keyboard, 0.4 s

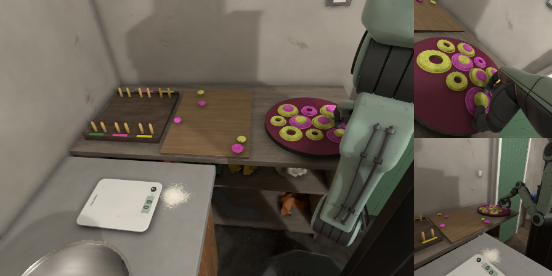R 416 608 678, 0 100 0, 1 0 100, 22, tips 22 28 129, 23 83 131, 8 54 76, -13 52 67. Base. Camera 642, -5 66 75, 100 8 0

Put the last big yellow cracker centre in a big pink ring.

> f2 x15 thumb 0 -4 1 index -1 4 1
